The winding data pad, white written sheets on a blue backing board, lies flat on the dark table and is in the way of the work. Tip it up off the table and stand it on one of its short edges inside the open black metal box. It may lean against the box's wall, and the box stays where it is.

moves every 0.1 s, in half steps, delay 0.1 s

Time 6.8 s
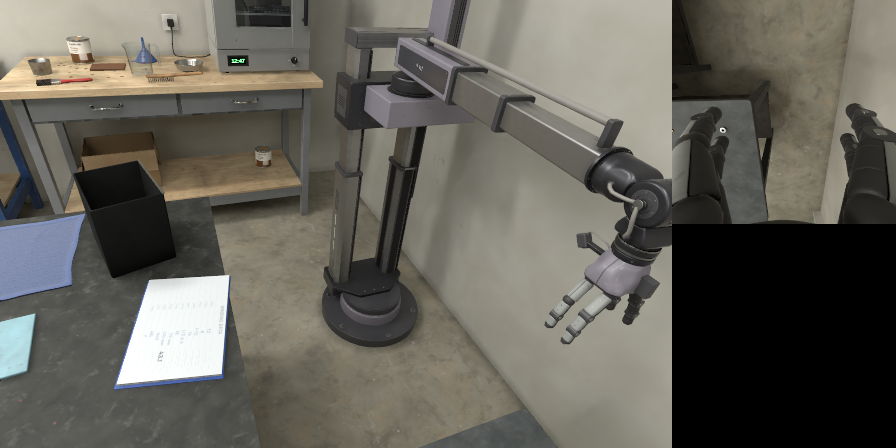C535 R623629372500600500594500535126t518426647i518574647m482574647r482426647e617567397

hold
R488500502494508499500
R467500503487520496500
R440496506477536494500
R421492509471550491500
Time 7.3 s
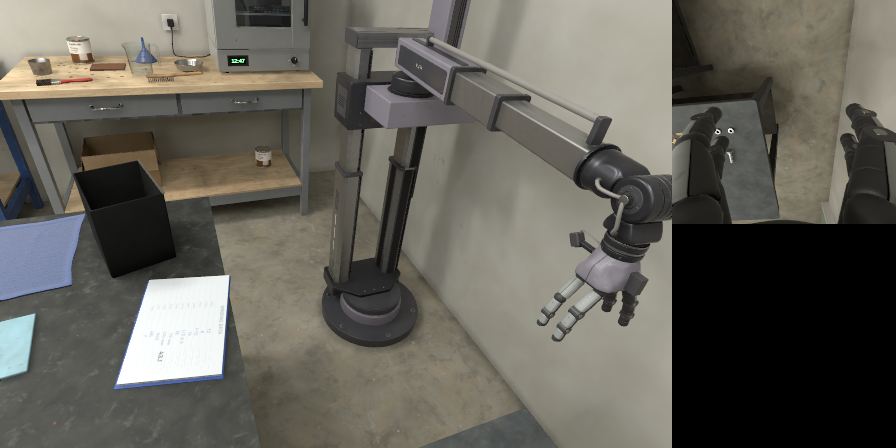C535 R619629373501600494597500526126t518426647i518574647m482574647r482426647e614567400

R409488509467558488500
R403484508465560488500
R403480508465558488500
R403476508466558486500
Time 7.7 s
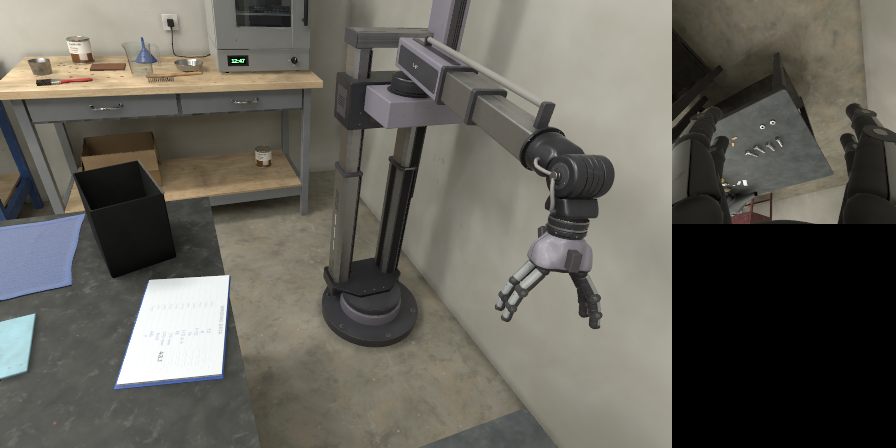C535 R600626374502595470599494485126t518426647i518574647m482574647r482426647e598567415

R401474508466560484500
R399472508468560485500
R399470508468560485500
R395468509468560483500
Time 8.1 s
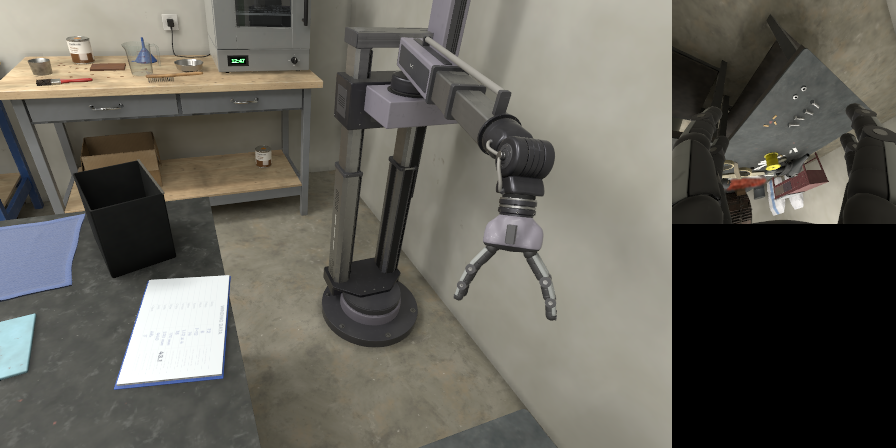C535 R579620375494586449583476449126t518426647i518574647m482574647r482426647e583567429

R395468509469560481500
R391468506469560481500
R391470506469560479500
R391470506469560477500
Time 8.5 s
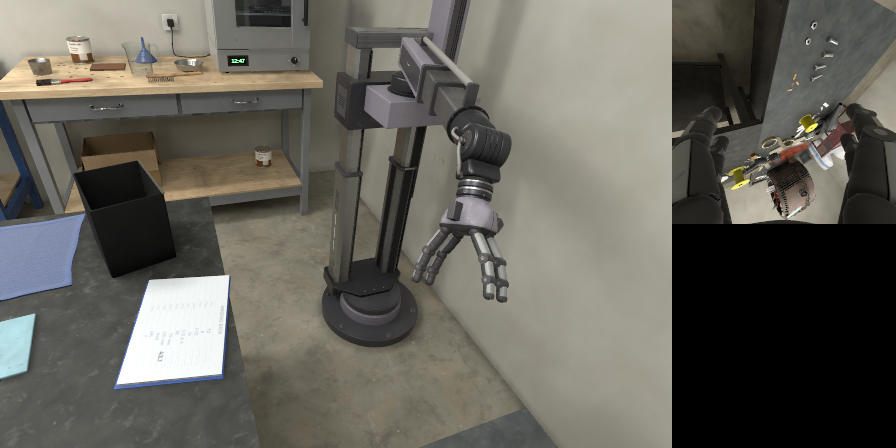C535 R557614376481575437551452428126t518426647i518574647m482574647r482426647e570567439

R388472506471560477500
R388476506471560477500
R386480505472560475500
R384484505474560473500
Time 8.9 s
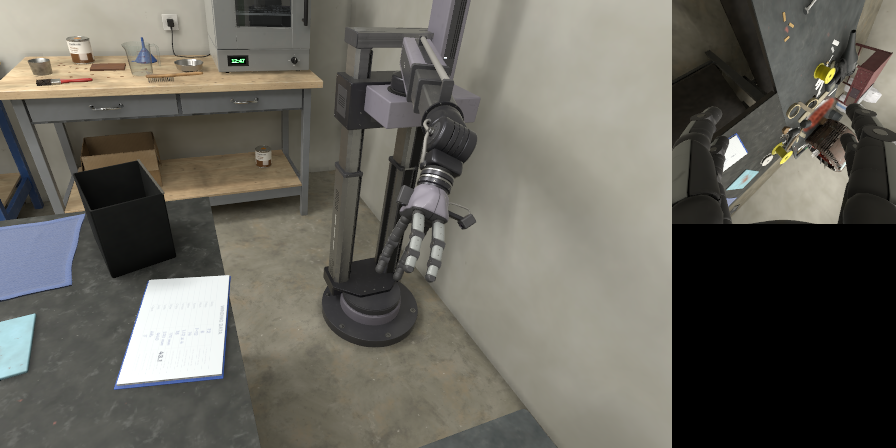C535 R536609377467567433514434426126t518426647i518574647m482574647r482426647e558567443

R382488505474560473500
R382490505474560473500
R381490507472558475500
R384490505470558475500
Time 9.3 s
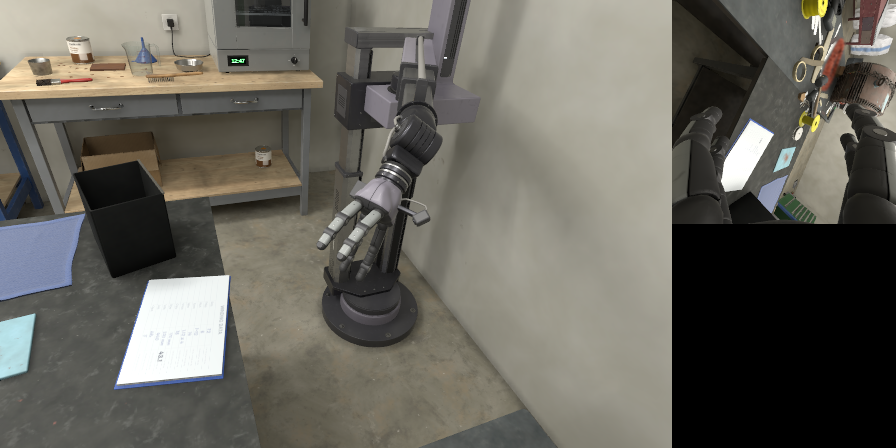C535 R508606378451562439467422447126t518426647i518574647m482574647r482426647e544567441

R382490505467558476500
R382492503469558477500
R380492504467558478500
R378492504465558480500
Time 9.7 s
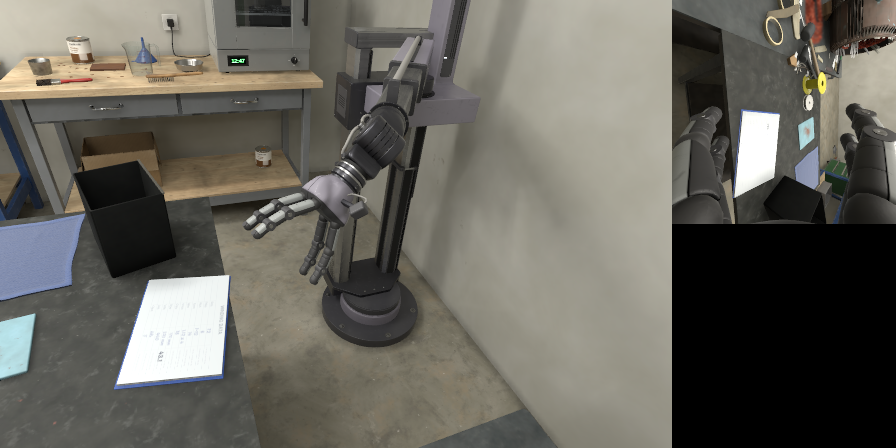C535 R483604379438559449439423485126t518426647i518574647m482574647r482426647e529567436

R380492504464558482500
R380494504464558482500
R380494502462558484500
R380494504462556486500
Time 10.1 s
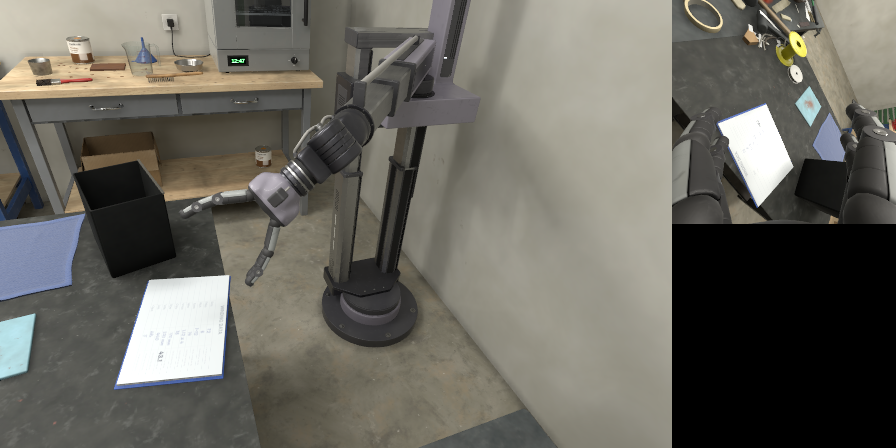C535 R457603381427557462432434531126t518426647i518574647m482574647r482426647e512567429

R380494504462556488500
R380494504461556489500
R392494502463550492500
R411496501468542495500
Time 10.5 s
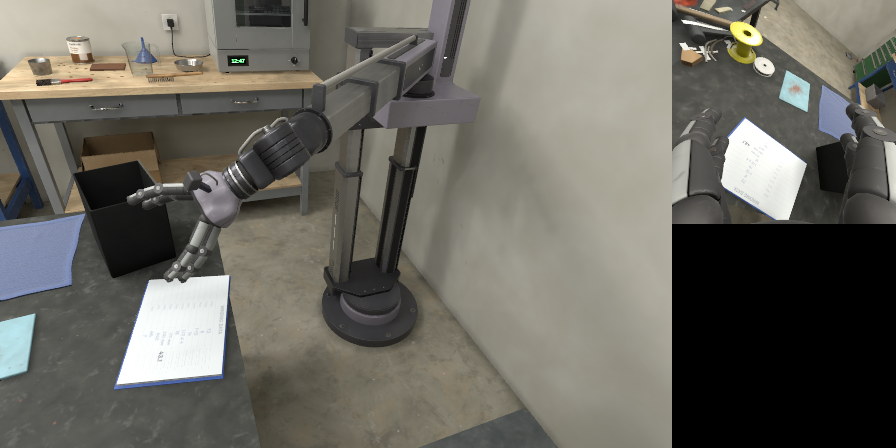C535 R431602382420556477448454572126t518426647i518574647m482574647r482426647e493567420

R433496503476532496500
R449498502484524499500
R469498501490514500500
hold
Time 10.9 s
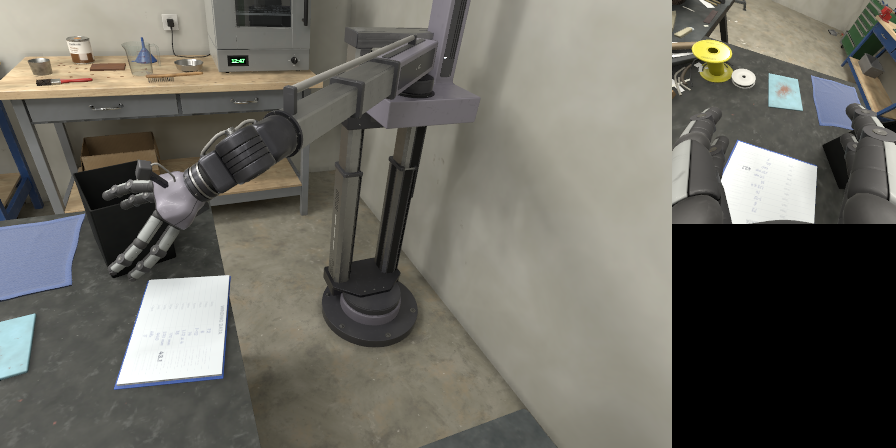C535 R419601382418555485462467587126t518426647i518574647m482574647r482426647e481567414

hold
hold
R498500500500500500500
R486502498494504497500
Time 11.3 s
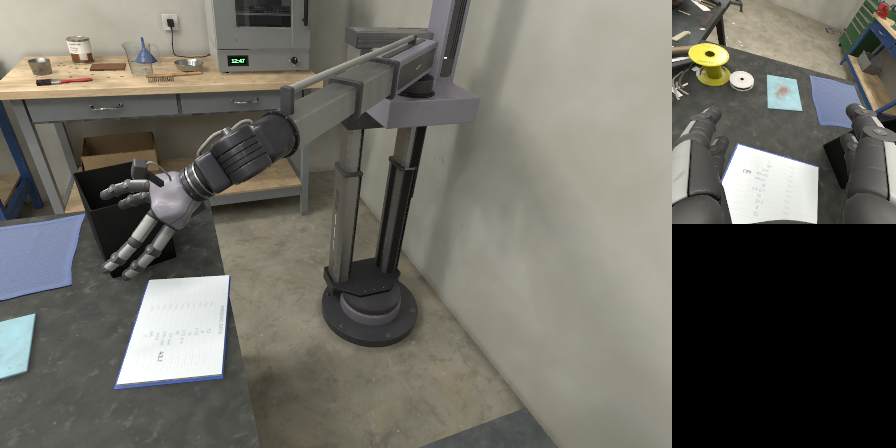C535 R417601382417554486465469588126t518426647i518574647m482574647r482426647e480567414

R472504497488508496500
R456506495483512493500
R446506493479516492500
R440508492477516492500
